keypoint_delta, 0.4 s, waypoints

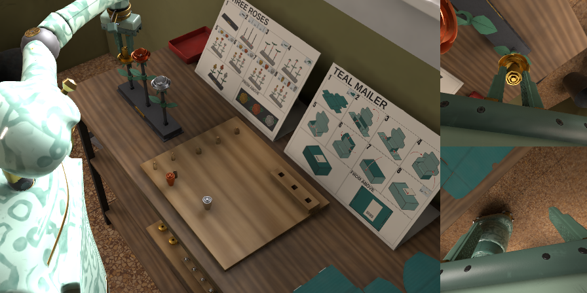R 171 901 243, 0 100 0, 17 0 -99, 110. L -296 947 1300, -1 100 0, -94 -1 34, 24. Base. Camera 1127, 0 73 68, 100 1 0

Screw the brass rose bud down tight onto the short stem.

R500500500 L500500500523501493477501506 B500500500
